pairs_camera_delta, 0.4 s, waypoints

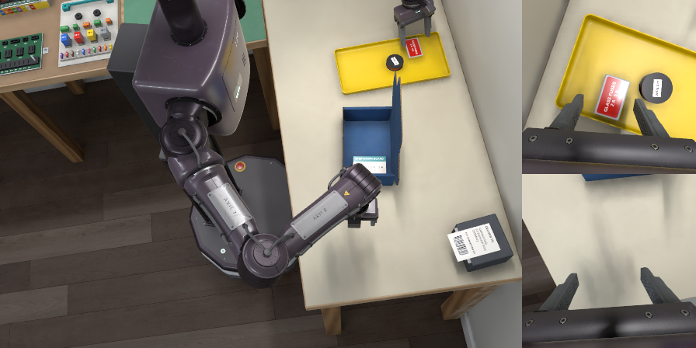R 246 124 1482, 13 39 91, 99 1 -15, 90. L 486 -430 1754, 25 65 72, -93 38 -2, 72. Base. Camera 1561, -14 -38 -91

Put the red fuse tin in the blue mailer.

R: position x=-1 y=+0 z=+0 rotation rx=+0.5 ry=+0.0 rz=+0.1 | L: position x=+1 y=+9 z=+38 rotation rx=+1.4 ry=+4.3 rz=+10.8 grip=-3 | base forward=+0 left=-1 turn_left=+0.0
